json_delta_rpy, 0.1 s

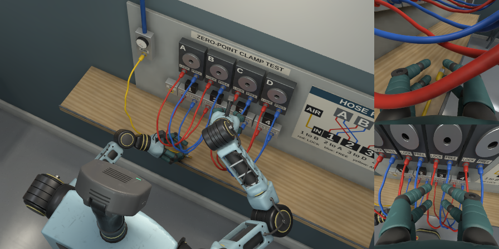R 542 -107 322, 71 11 -69, 15 -99 0, 16, tips 19 -16 131, 19 16 131, -19 17 131, -19 -17 131. L 522 38 30, 43 -81 -41, -88 -47 0, 21, tips 19 19 131, 19 -19 131, -19 -19 131, -19 19 131. Base. Camera -239 -321 1559, 48 22 -85, 44 -90 2

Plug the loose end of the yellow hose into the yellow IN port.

{"left": {"position": {"x": -0.5, "y": 2.9, "z": -1.2}}}
